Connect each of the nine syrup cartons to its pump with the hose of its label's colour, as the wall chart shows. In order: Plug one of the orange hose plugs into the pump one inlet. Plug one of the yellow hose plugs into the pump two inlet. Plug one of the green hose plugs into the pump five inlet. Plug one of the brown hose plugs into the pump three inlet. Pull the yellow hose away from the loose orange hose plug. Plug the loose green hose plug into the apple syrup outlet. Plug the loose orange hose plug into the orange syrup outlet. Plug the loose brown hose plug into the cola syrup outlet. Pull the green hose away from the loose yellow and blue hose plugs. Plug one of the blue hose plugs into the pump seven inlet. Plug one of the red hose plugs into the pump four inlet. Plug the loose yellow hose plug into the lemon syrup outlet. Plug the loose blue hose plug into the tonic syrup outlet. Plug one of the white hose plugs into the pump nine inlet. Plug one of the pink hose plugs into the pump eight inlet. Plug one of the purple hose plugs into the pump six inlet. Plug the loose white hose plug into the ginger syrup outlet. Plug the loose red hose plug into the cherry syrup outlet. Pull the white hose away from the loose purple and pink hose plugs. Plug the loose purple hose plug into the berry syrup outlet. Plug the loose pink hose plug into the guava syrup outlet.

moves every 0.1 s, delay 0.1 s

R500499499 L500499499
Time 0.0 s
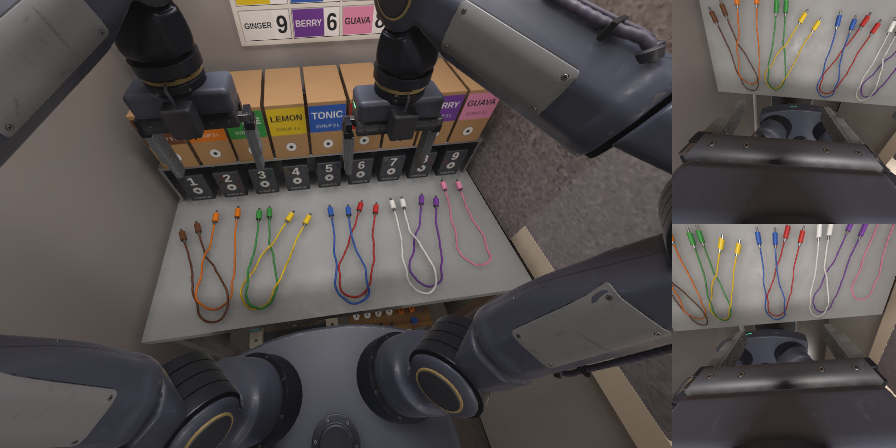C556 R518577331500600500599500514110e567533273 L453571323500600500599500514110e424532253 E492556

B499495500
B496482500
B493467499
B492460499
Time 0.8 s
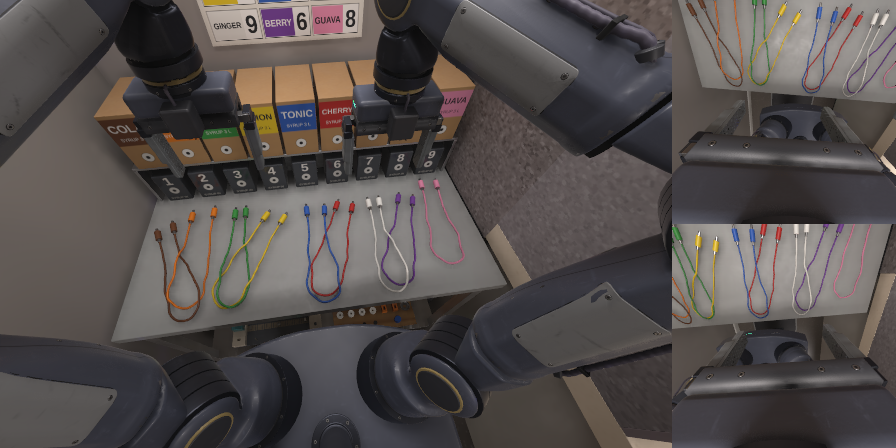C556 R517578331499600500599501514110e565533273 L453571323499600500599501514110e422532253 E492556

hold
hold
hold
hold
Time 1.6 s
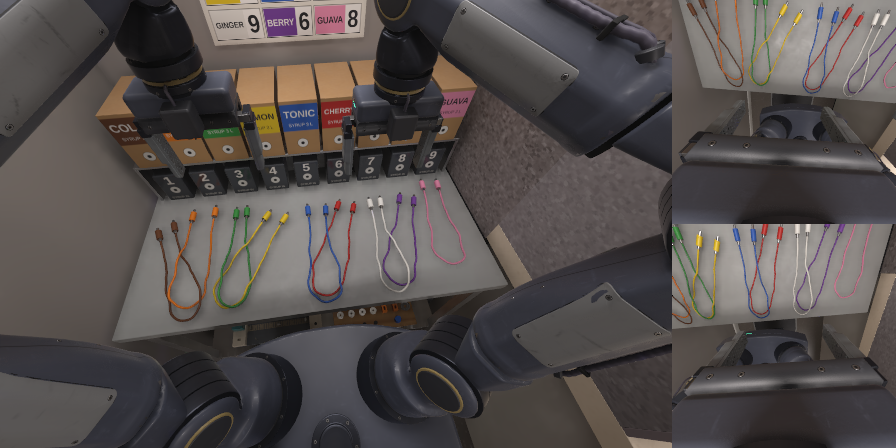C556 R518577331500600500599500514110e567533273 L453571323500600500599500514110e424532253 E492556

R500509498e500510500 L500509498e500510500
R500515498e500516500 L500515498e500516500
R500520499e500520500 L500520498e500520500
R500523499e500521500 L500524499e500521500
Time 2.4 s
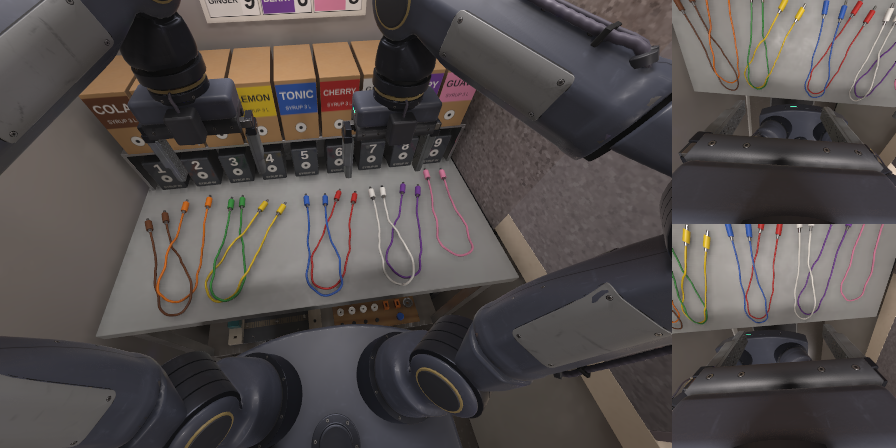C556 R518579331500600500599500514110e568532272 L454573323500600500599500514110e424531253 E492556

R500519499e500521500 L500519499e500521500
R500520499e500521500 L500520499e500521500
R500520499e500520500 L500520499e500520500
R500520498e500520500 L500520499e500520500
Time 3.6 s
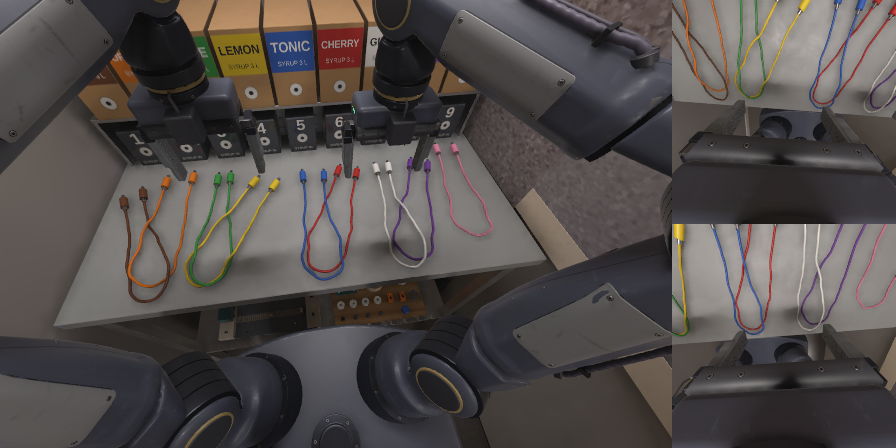C556 R518579331500600500599500514110e568532272 L453573323500600500599500514110e424531253 E492556

R500518499e500521500 L501518498e501521500
R500515499e499521501 L500515498e501521501
R500508499e499514501 L500508499e501514501
hold
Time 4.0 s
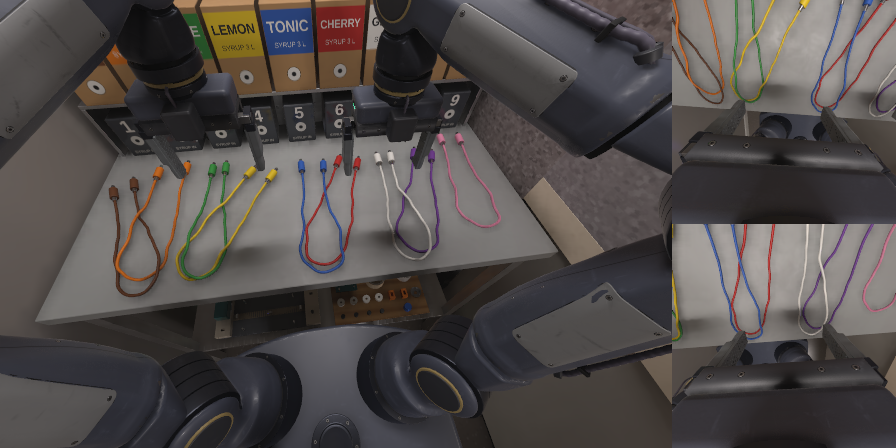C556 R518578331500600500599500514110e568532273 L453571323500600500599500514110e424531253 E492556

hold
hold
hold
E501497
E507479
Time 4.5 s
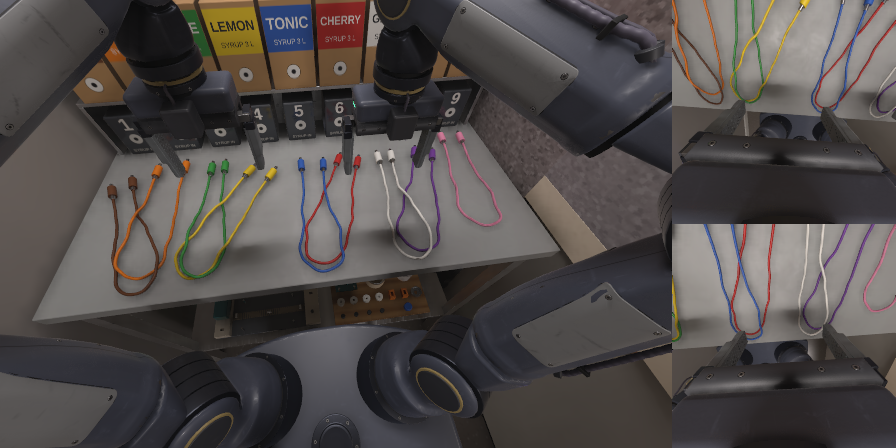C556 R518577331500600500599500514110e567533273 L453571323500600500599500514110e424532253 E492556

E516450
E524423
E528412
E524424
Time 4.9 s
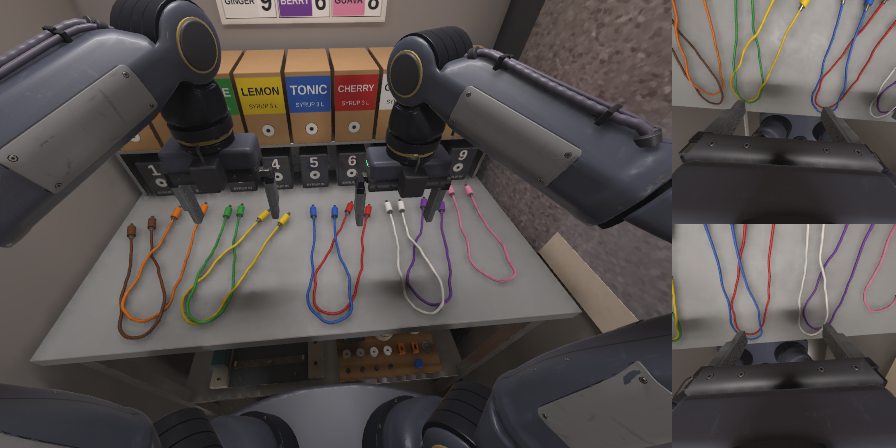C547 R523580328500600500600500509110e569536267 L458574323500600500600500509110e425535255 E495546

E516451
hold
hold
hold
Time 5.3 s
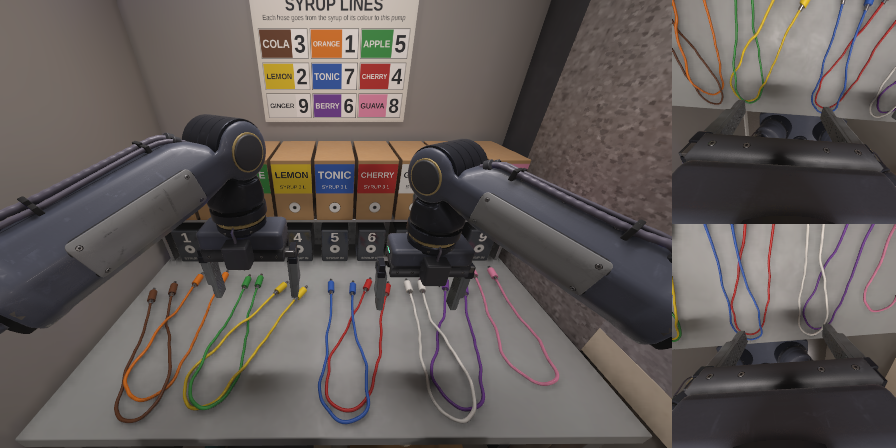C531 R531586323500600500600500500110e572542258 L467579324500600500600500500110e428541260 E500531

hold
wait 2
R508499498502500500495 L494502503502500500496
R517498498504500500482 L487506508504500500487
R531495498506500500500 L478511515507500500500
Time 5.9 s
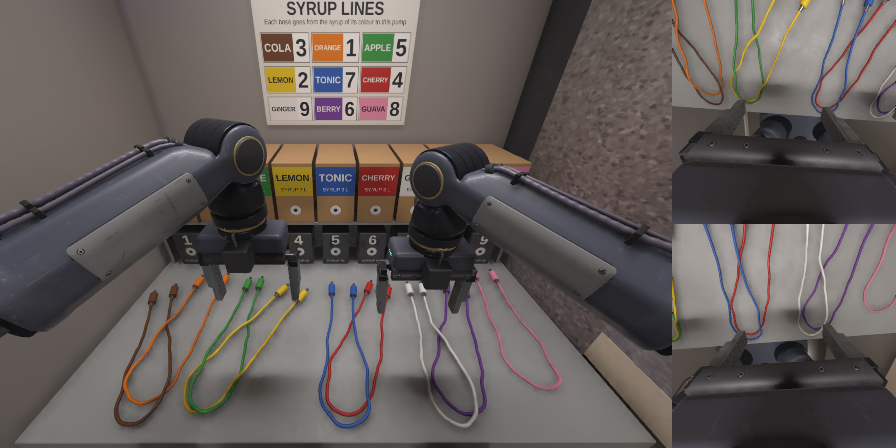C531 R533586323500600501600500500110e573542257 L466580325500600501600500499110e427541259 E500531

R543494498508500500468 L470515522510500500477
R551493498510500500500 L463517527512500500500
R554492498511500500482 L459519530513500500489
R554491498511500500500 L459519530513500500500
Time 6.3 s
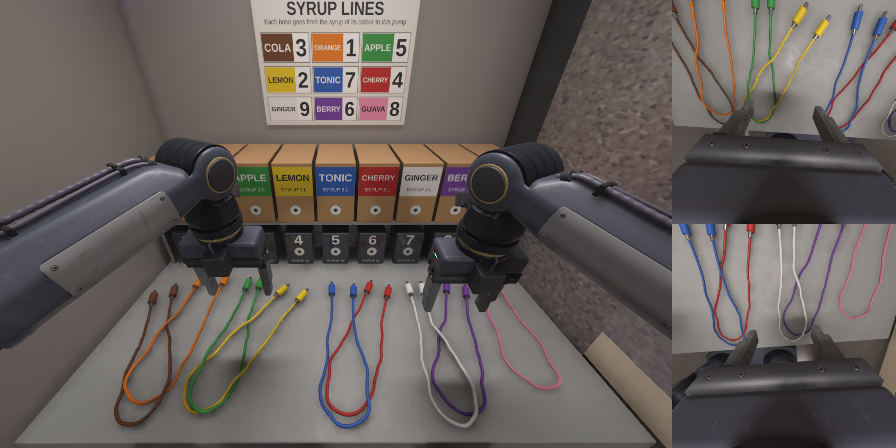C531 R549584323500599512600500500077e579544245 L454586334500599514600500499086e423542256 E500531

R554492498511500499484 L459518529513500500490
R554492498511500499500 L460518529514500500500
R554492498511500499486 L459519530514499500489
R553491498511501500500 L458519531514499500500
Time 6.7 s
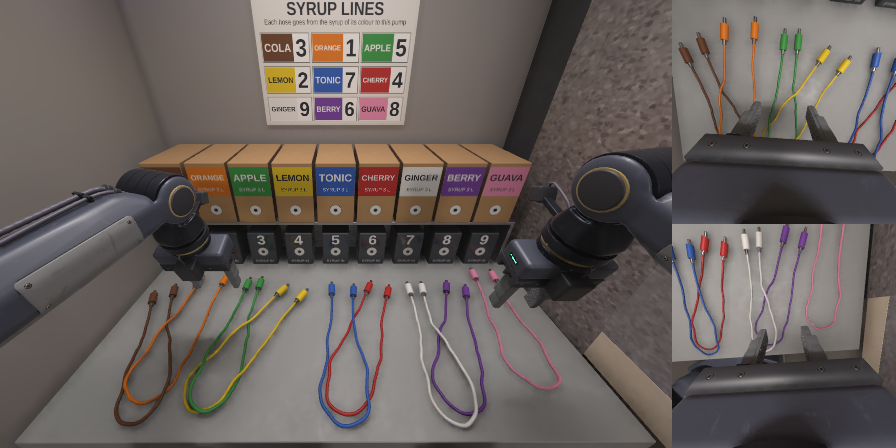C531 R572581322500596528600500500047e583548232 L437594347501595531600500499065e420543252 E500531

R548492498510501500496e505508483 L459518530514500500489
R535494498507500499500e505506489 L459518530513500501500
R523496499505500499500 L459518530513500501491
R511498500 L461517529513500500500
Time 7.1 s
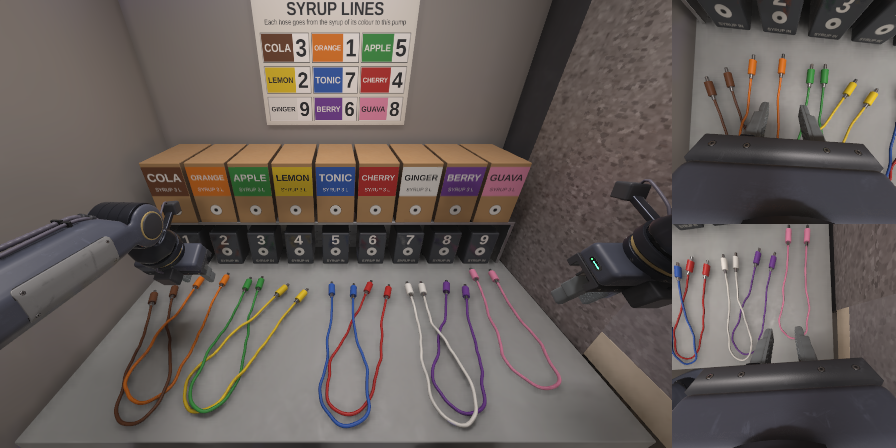C531 R591578322500592540600500499030e585551225 L422601358501588547600500499043e420542254 E500531

R503499499 L465515525512500500497
L472511519509499500500
L483507512506499500500
L492503506504500500500
